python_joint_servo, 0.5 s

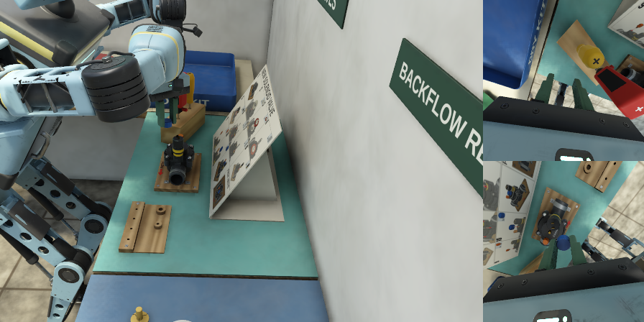R joints 137 27 -93 118 105 -87 138, 399 -69 183, 0 0 -100, -75 -67 0, 25. L joints 126 64 -80 136 -77 99 -93, 359 257 183, 0 0 -100, 24 -97 0, 37. Torso joints 362. Base. Camera 580 -1047 703, 2 84 -54, 100 3 8
right.servo_j([2.385, 0.469, -1.626, 2.055, 1.831, -1.522, 2.414])
right.gripper.move(0.025)
left.servo_j([2.202, 1.115, -1.389, 2.369, -1.339, 1.731, -1.618])
left.gripper.move(0.037)
torso.move(0.362)
base.move(0.000, 0.000, 0.000)

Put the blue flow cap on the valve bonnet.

right.servo_j([2.339, 0.381, -1.714, 1.940, 1.758, -1.439, 2.666])
right.gripper.move(0.017)
left.servo_j([2.200, 1.115, -1.390, 2.369, -1.340, 1.729, -1.618])
